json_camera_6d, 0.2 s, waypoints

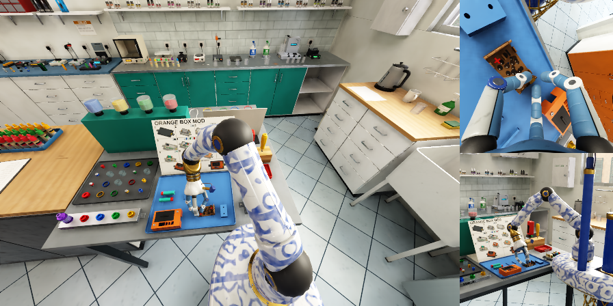R -144 260 684, 7 98 17, -81 16 -57, 18, tips 0 -17 147, 14 8 147, -15 9 147. Base. Camera 717, 0 -68 -73
{"arm": {"position": [-0.144, 0.260, 0.684], "rotation": [0.583, 0.101, -0.806, -0.809, 0.157, -0.566], "gripper": 0.018, "thumb": [0.000, -0.017, 0.147], "index": [0.014, 0.008, 0.147], "middle": [-0.015, 0.009, 0.147]}, "base": [0.000, 0.000, 0.000]}

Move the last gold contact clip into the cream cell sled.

{"arm": {"position": [-0.144, 0.267, 0.687], "rotation": [0.588, 0.096, -0.803, -0.806, 0.160, -0.570], "gripper": 0.018, "thumb": [0.000, -0.017, 0.147], "index": [0.015, 0.008, 0.147], "middle": [-0.015, 0.009, 0.147]}, "base": [0.000, 0.000, 0.000]}
